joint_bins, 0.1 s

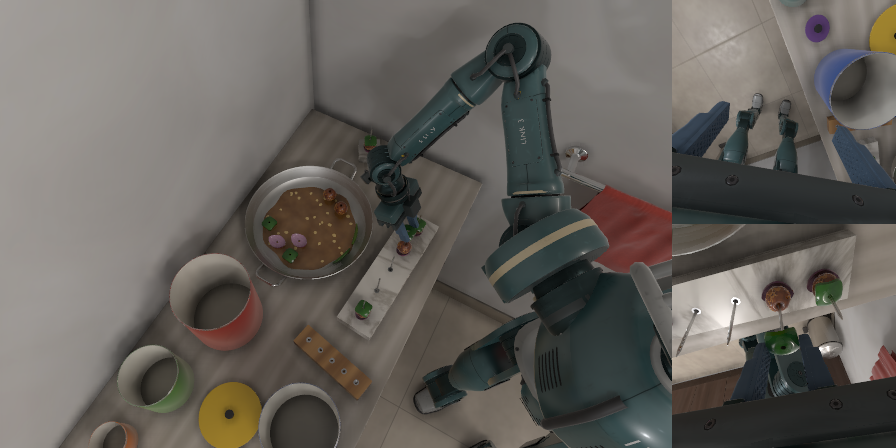R joints 34 126 -79 124 -59 60 -138, 119 -445 138, -23 35 -91, -85 -52 1, 32. L joints 98 9 -82 76 96 -101 69, 480 -11 302, 0 0 -100, 0 -100 0, 110. Torso joints 480. Base. Camera 474 -89 1083, -20 -41 -89, -91 42 1

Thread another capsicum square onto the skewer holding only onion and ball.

127 125 125 127 126 124 129 71 128 128 128 128 128 128 128 255 128 128 128 128
